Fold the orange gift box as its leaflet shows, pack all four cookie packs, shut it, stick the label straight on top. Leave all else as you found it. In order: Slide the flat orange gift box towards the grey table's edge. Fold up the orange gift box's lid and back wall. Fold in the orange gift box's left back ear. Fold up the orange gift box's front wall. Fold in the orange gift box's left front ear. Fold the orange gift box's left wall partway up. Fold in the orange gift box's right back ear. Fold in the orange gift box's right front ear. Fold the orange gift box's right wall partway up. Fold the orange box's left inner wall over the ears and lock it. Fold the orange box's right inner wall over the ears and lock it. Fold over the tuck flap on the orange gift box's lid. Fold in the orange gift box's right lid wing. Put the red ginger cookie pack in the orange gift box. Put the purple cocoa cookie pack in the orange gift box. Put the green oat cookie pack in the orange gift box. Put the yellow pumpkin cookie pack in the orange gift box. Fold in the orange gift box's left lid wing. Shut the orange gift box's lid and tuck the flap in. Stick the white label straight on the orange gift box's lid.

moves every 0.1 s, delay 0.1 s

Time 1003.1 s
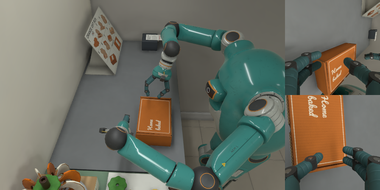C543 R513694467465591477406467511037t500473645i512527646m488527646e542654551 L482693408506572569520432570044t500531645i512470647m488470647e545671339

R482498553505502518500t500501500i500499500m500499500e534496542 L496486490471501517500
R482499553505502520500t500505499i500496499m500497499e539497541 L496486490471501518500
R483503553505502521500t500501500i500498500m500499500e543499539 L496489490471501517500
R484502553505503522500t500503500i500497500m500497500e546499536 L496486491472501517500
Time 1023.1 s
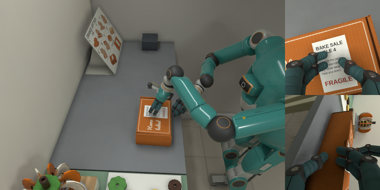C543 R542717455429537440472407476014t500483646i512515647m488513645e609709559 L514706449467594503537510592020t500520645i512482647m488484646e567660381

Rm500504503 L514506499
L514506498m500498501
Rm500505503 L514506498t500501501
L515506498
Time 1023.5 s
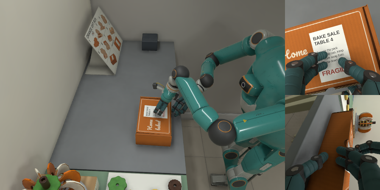C543 R542717455429537440472407476015t500483646i512515647m488513646e609709559 L520706448467594503537510592021t500520645i512482647m488483646e568662379

Rm500506502 L515506498
L514506498t500501501
L509506498
Rm500507502
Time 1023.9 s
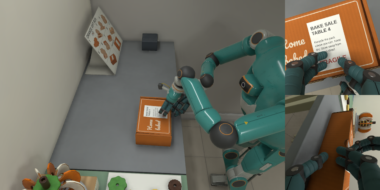C543 R542717455429537440472407476015t500483646i512515647m488514646e609709559 L526706448467594503537510592020t500519645i512482647m488482647e568663376

hold
hold
R507492509t500492500i500508500m500516502 L500485489t500511500i500492499m500490500
R517482519t500484500i500517500m500527501 L500467476t500520500i500485500m500481500
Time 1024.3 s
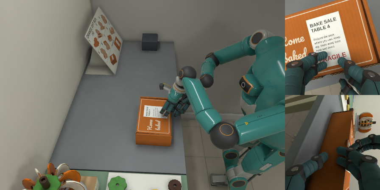C543 R542717456429537440472407476016t500483646i512516647m488516647e609709559 L527706447468595503537510592021t500520646i512482647m488482647e568663376

R518477531t500484500m500521499e510479533 L500462461t500516500m500484500
R512480540i500512500m500508499 L502476450t500507499m500492499
R507481545m500499499 L502482444m500499500
R506481546m500496500 L502483442
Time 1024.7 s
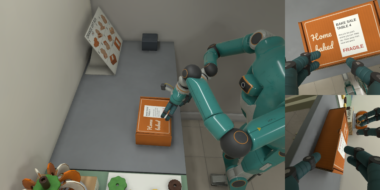C543 R549707470429537440471407476050t500467646i512532647m488537647e614701572 L527692429468595503537510592051t500536646i512468647m488466647e573656363

R507481546 L502484442t500499500
R507482543 L502485446
R504489526 L501490467
hold
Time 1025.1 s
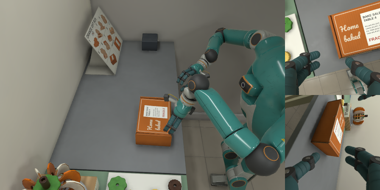C543 R552699489429538440471407476050t500466646i512533647m488534647e626683589 L528685405468595503537510592050t500534645i512467647m488467647e585650345

hold
R499501500 L499501501
R500500500
hold
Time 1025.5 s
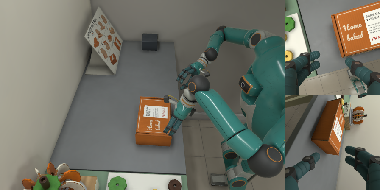C543 R552699490429538440471407476050t500466646i512533647m488534647e627681591 L528685405468595503537510592050t500534645i512467647m488467647e587650344

R500501500
hold
R501501501
hold
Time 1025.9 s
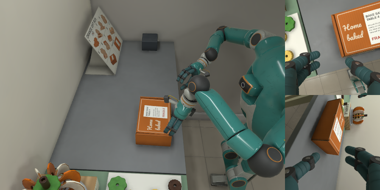C543 R552699490429538440471407476050t500466646i512533647m488534647e627681591 L528685405468595503537510592050t500534645i512467647m488467647e587650344

hold
hold
hold
hold
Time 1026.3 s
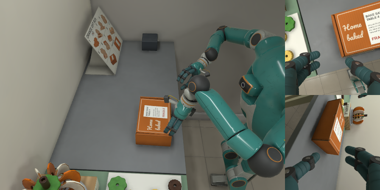C543 R552699490429538440471407476050t500466646i512533647m488534647e628681591 L528685405468595503537510592050t500534645i512467647m488467647e587650344

hold
hold
hold
hold
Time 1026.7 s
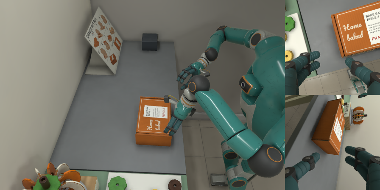C543 R552699490429538440471407476050t500466646i512533647m488534647e628681591 L528685405468595503537510592050t500534645i512467647m488467647e587650344

done
